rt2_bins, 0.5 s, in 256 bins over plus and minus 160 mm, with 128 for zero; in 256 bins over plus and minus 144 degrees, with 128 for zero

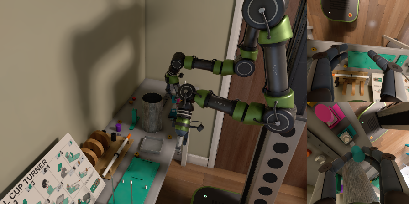R 431 -214 951, -22 15 -96, -83 49 27, 21, tips 0 -21 145, 12 17 146, -12 18 146. L 293 250 993, 0 0 -100, 0 100 0, 47, tips 0 33 145, 12 -31 147, -12 -31 147. Base. Camera 157 1104 1751, 25 -81 -53, -95 -30 2

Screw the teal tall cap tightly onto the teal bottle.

0 129 114 117 128 127 136 244 128 126 129 128 130 129 128 130 129 128 128 128 128 128 128 159 128 128 128 128 128 128 128 128 128 128 128 128
